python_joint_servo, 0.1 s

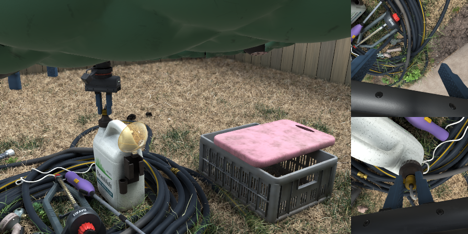R joints 63 44 -63 58 69 -85 97, 945 -540 301, 0 0 -100, 100 7 0, 21. L joints 82 11 -79 74 79 -97 61, 880 -110 514, 0 0 -100, 0 100 0, 110. Torso joints 197. Camera 442 470 661, 23 -92 -33, -97 -24 1
right.servo_j([1.095, 0.767, -1.105, 1.017, 1.213, -1.488, 1.685])
right.gripper.move(0.021)
left.servo_j([1.429, 0.194, -1.371, 1.293, 1.380, -1.690, 1.072])
left.gripper.move(0.110)
torso.move(0.197)

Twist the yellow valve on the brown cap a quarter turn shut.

right.servo_j([1.086, 0.761, -1.085, 1.013, 1.199, -1.487, 2.043])
right.gripper.move(0.013)
left.servo_j([1.427, 0.194, -1.372, 1.293, 1.379, -1.688, 1.072])
torso.move(0.199)
